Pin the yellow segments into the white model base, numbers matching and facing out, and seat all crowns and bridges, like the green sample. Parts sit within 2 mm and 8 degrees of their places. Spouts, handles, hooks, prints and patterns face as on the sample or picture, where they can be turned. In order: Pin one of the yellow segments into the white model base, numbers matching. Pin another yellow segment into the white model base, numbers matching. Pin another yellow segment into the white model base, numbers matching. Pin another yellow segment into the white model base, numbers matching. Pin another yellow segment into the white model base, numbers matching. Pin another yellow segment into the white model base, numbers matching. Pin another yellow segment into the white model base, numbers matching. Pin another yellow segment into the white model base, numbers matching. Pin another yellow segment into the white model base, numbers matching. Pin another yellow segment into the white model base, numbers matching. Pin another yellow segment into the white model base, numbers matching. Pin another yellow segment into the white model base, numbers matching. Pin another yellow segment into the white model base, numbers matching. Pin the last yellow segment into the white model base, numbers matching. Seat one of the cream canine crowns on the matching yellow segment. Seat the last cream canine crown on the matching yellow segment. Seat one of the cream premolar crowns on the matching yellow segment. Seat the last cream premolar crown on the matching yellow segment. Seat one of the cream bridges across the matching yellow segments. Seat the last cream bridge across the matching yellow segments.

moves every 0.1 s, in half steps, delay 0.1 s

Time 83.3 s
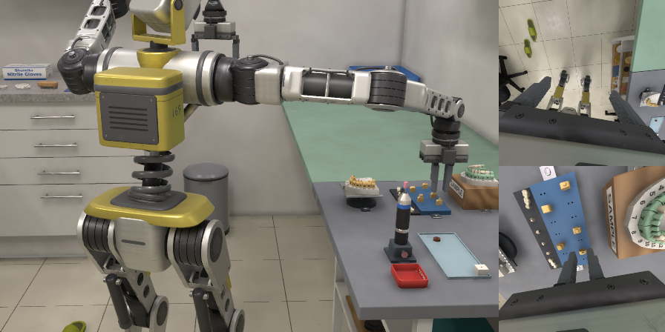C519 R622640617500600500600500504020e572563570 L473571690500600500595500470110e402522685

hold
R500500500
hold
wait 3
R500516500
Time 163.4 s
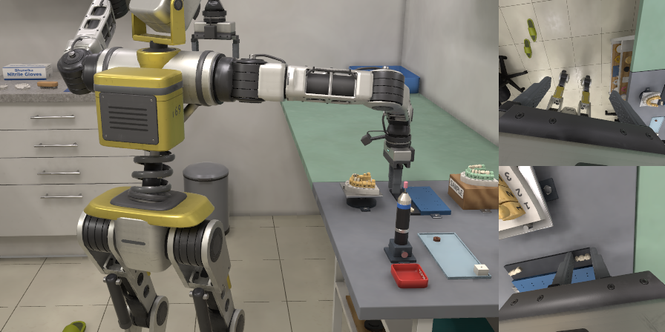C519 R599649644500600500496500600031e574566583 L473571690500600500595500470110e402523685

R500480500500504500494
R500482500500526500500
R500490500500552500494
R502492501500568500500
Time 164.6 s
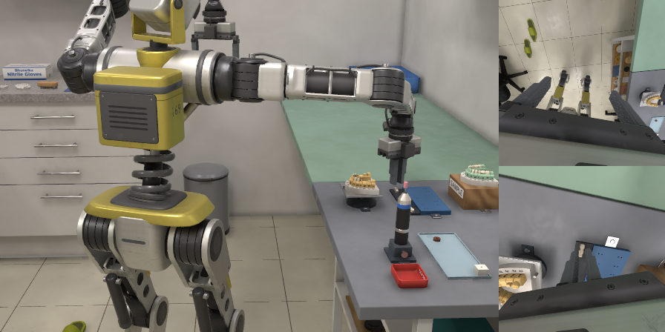C519 R601644645500600500593500537013e574564582 L473571690500600500595500470110e402522685

R502504501500540500500
R502502501500520500500
R500500500500506500500
hold
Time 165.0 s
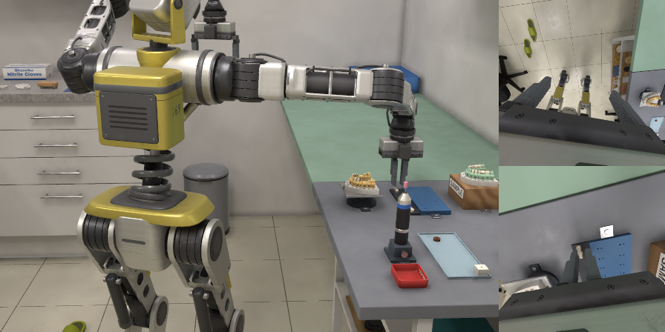C519 R602645645500600500600500504013e574565583 L473571690500600500595500470110e402522685

hold
hold
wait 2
R496508501
R492516500
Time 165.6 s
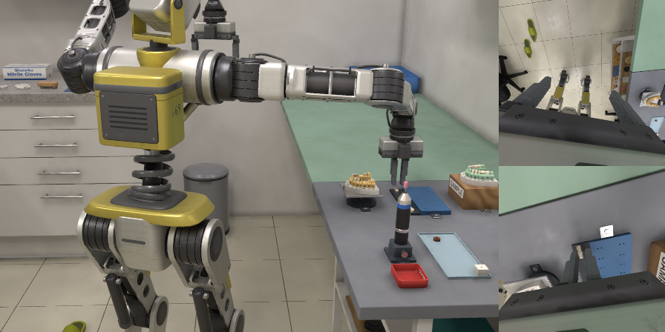C519 R602645645500600500600500504013e574565583 L473571690500600500595500470110e402522685

R494518500
R498514501
R500510500
R500506500
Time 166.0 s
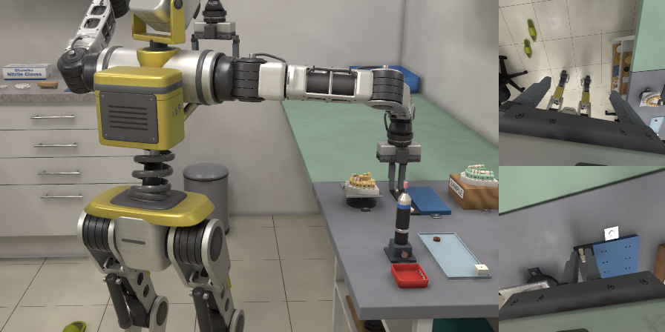C519 R601649645500600500600500504013e574565584 L473571690500600500595500470110e402522685

R500504500
hold
hold
R500500500500500500495
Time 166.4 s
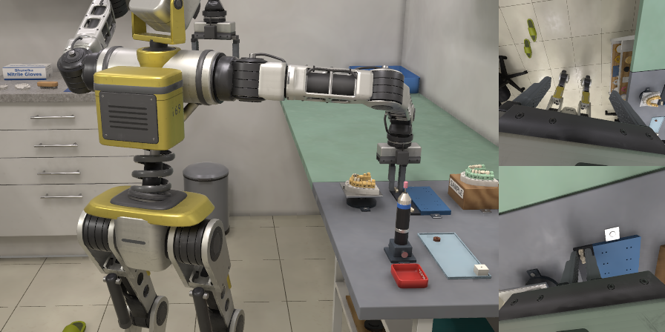C519 R601649645500600500600500504013e574566584 L473571690500600500595500470110e402522685

hold
R500500500500500500497
hold
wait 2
R501488498
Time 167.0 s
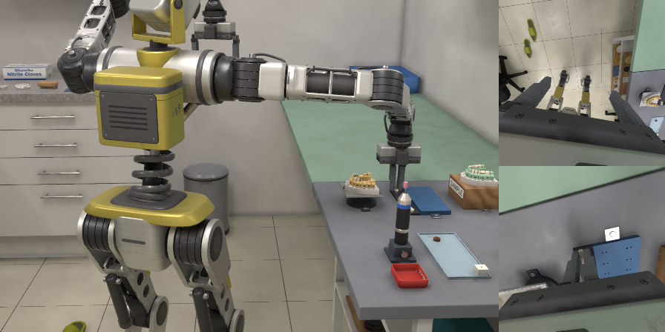C519 R601649645500600500600500504009e574566584 L473571690500600500595500470110e402522685

R501474498500504500500
R496456499500526500500
R490440497500552500500
R478430490500568500500
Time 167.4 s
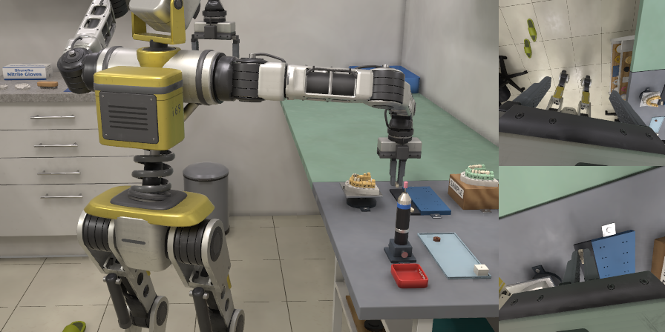C519 R600644645500600500600500496009e574564582 L473571690500600500595500470110e402522685

R463430482500574500500
R451444474500576500500
R437460471499578502500
R428480466498578501500e484504450
